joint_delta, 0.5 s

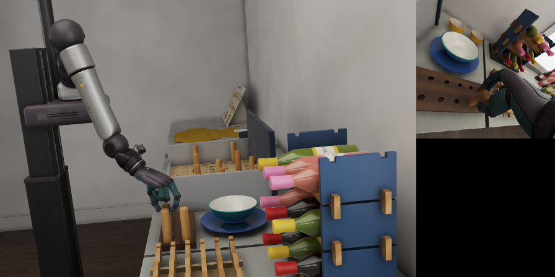R joints 77 72 16 96 -55 -23 1, 378 -398 111, 10 -3 -99, 94 -33 10, 34, tips 15 22 124, 24 71 126, 6 71 125, -10 40 66, -22 39 59. Torso joints 873. Base. Camera 497 -1664 556, 2 98 -19, 100 -4 -8

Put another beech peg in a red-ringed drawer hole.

R499505499496505498494490t500505500i500494500m500495500r500500499l500499500 T499 B500500500
